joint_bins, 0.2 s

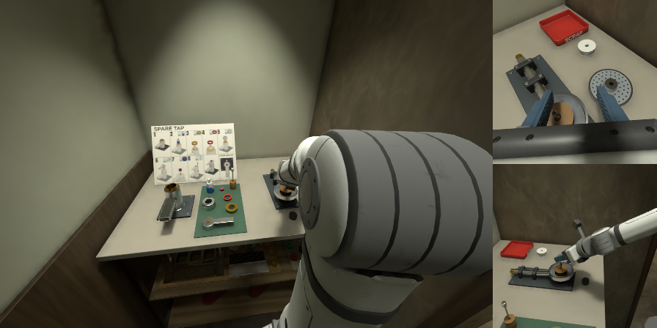R joints 25 -4 130 -78 17 -91, 483 -271 960, 55 -57 -61, -72 -70 1, 62. Torso joints 312. Base. Camera 9 119 1369, 82 -29 -49, -34 -94 0

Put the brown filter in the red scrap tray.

105 130 124 143 164 144 144 128 128 128 128
